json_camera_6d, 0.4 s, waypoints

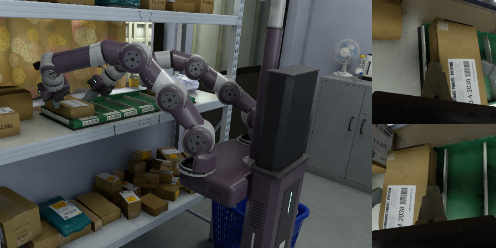R -399 -92 1374, -72 62 30, 43 6 90, 0. L -480 -74 1273, -25 50 83, 81 -37 47, 0. Base. Camera 956, 7 -95 -31
{"right": {"position": [-0.399, -0.092, 1.374], "rotation": [-0.546, -0.779, 0.308, 0.426, 0.058, 0.903], "gripper": 0.000}, "left": {"position": [-0.480, -0.074, 1.273], "rotation": [-0.536, -0.786, 0.308, 0.805, -0.367, 0.466], "gripper": 0.000}, "base": [0.000, 0.000, 0.000]}

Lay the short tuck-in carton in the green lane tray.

{"right": {"position": [-0.402, -0.081, 1.373], "rotation": [-0.544, -0.781, 0.306, 0.412, 0.069, 0.908], "gripper": 0.000}, "left": {"position": [-0.478, -0.062, 1.281], "rotation": [-0.539, -0.784, 0.308, 0.808, -0.377, 0.453], "gripper": 0.000}, "base": [0.000, 0.000, 0.000]}
